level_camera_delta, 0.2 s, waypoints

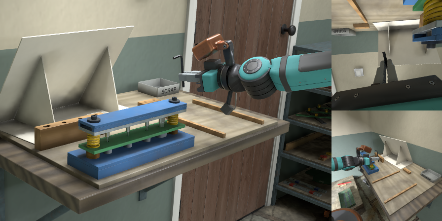R 74 315 1362, -78 18 60, -58 16 -80, 6. Base. Camera 493, 2 29 96, 100 -7 0

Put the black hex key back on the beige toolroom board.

R527518540480499492494 B499501500
